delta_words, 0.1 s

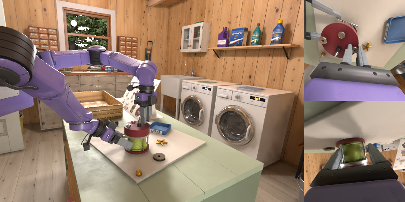R -102 343 681, 70 56 44, -53 0 85, 80. L -18 258 722, 0 100 0, 68 0 74, 18. Base. Camera 394, 1 23 97, 100 -4 0

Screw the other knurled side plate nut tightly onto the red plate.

R right 0 tipaway 0 close 10 L right 0 cw 28 close 18 B500500500
